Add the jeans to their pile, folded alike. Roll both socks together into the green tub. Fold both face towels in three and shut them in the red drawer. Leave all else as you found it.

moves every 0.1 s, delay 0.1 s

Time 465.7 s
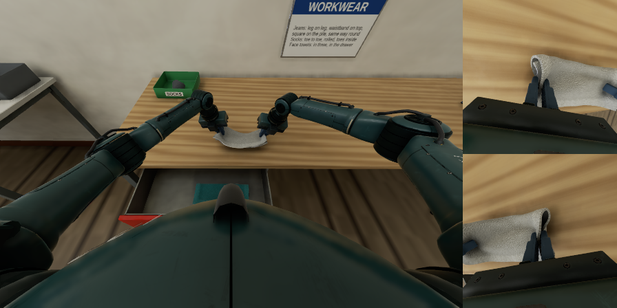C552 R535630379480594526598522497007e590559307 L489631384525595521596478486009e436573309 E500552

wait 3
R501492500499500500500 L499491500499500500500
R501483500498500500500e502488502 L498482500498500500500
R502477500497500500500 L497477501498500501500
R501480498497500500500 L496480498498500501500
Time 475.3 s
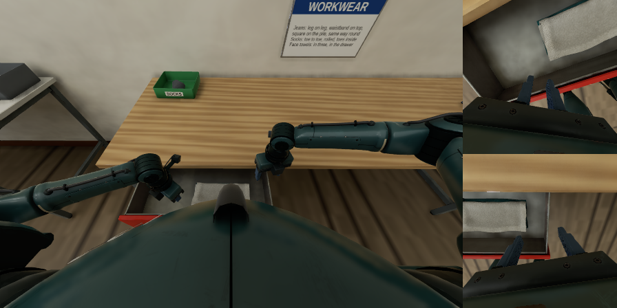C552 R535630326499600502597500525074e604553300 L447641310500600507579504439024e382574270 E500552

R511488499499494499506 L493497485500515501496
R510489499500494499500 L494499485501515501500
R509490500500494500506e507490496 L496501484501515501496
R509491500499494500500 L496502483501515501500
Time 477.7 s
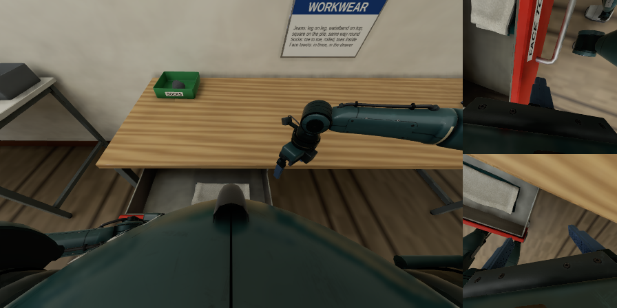C552 R550615325500600500582500557109e615543291 L440656285500597526500526403000e374571255 E500552

L500500514504500500500
L500500519506500500500e502501506
L500500525507500500500
L500501529508500500500
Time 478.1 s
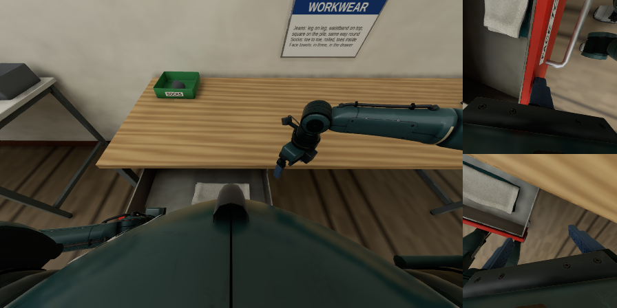C552 R550615326500600500582500557109e615543292 L440657292500595532500532405000e375571256 E500552

L500501532508500500500
L500501531508500500500
L500501531509500500500
L500501532509500500500
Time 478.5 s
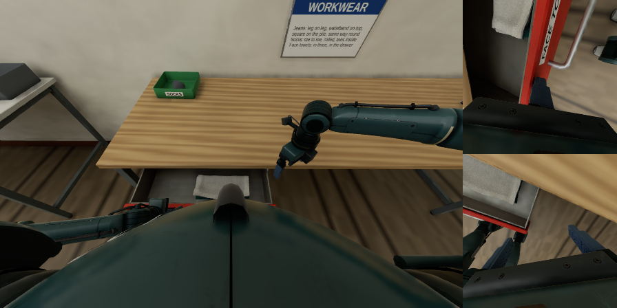C552 R550615326500600500582500557109e615543292 L440657303500591542500542409000e376573259 E500552

L500501531508500500500
L500501531508500500500
L500501531509500500500
L500501531508500500500
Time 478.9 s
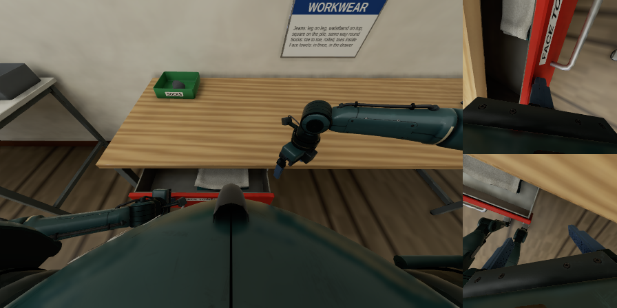C552 R550615326500600500582500557109e615543292 L440657315500586552500552414000e378575261 E500552

L500500529508500500500
L500500529508500500500
L500500529508500499500
L500500530508500500500e506504509
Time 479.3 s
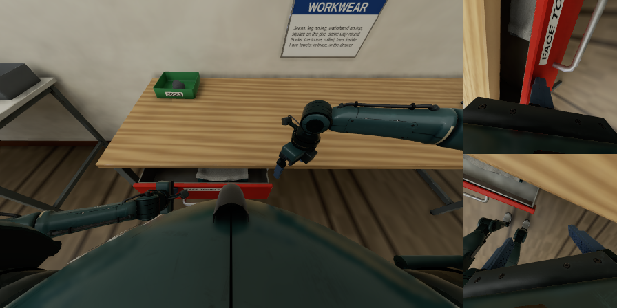C552 R550615326500600500582500557109e615543292 L440657326500580561500561420000e381578263 E500552

L500500530508500500500
L500500530508500500500
L500500527507500500500
L499500518
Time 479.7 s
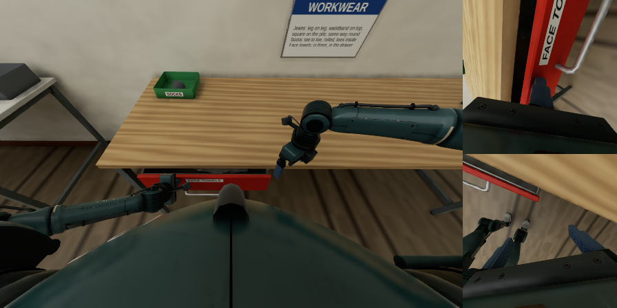C552 R550615326500600500582500557109e615543292 L440657338500572569500569428000e384581266 E500552

L499500508502500500500
hold
hold
L500500510
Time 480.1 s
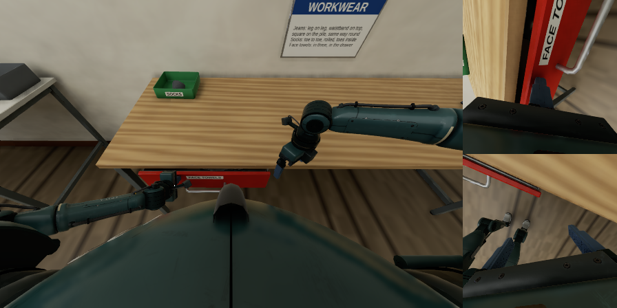C552 R550615325500600500582500557109e615543291 L440657340500571570500570429000e385581267 E500552

L500500517
L499500518
L499500512
L499500508
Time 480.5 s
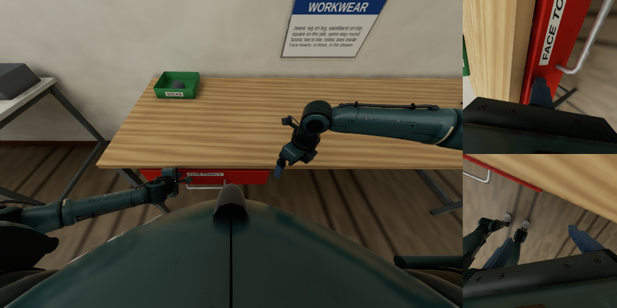C552 R550615325500600500582500557109e615543291 L440657345500571570500570429000e386582269 E500552

L499500508
hold
hold
hold
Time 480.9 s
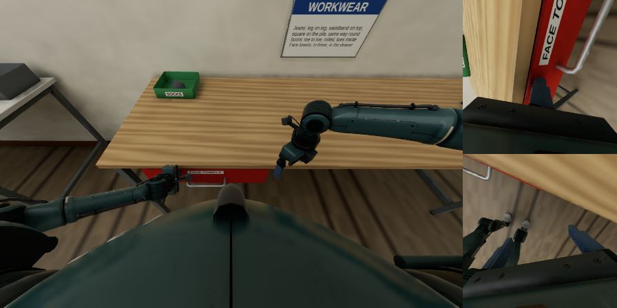C552 R550615325500600500582500557109e615543291 L440657347500571571500571429000e387582270 E500552

L500500503
L500500505
L500500505
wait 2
L500493494499500500500
